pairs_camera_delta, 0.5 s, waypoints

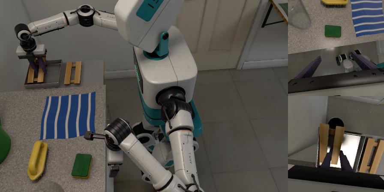R -549 -130 1385, 1 62 78, 100 -8 5, 30. L -121 228 981, -17 48 86, -9 -88 48, 128. Base. Camera 1021, -1 -63 -78

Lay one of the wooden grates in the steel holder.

R: position x=-6 y=+8 z=+9 rotation rx=-0.3 ry=-0.1 rz=+0.0 grip=-10 | L: position x=+0 y=+0 z=+0 | base forward=+0 left=+0 turn_left=+0.0
